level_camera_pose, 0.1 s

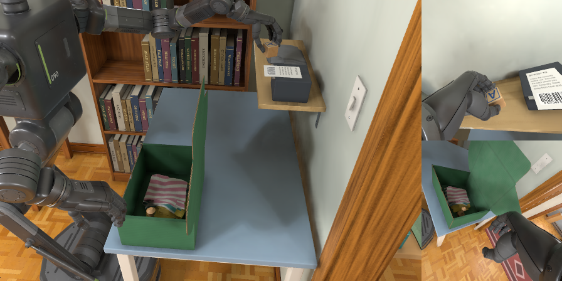R -232 588 464, 0 100 0, 86 0 52, 44, tips 15 17 124, 21 76 125, 4 76 125, -13 77 121, -28 79 110. L 208 460 1103, 34 93 -15, -92 29 -28, 37, tips 15 -22 124, 21 -74 125, 4 -74 125, -12 -70 122, -28 -71 110. Base. Camera 1623, 1 62 78, 100 -1 0
R442647366500600500586500552044t500500500i500500500m500500500r500500500l500500500 L552615526534593485408529472037t500500500i500500500m500500500r500500500l500500500 B500500500

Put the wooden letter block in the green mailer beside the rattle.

Rm500499499 L543615527531594483406528481022t501487497i499509499m500502500l500499500
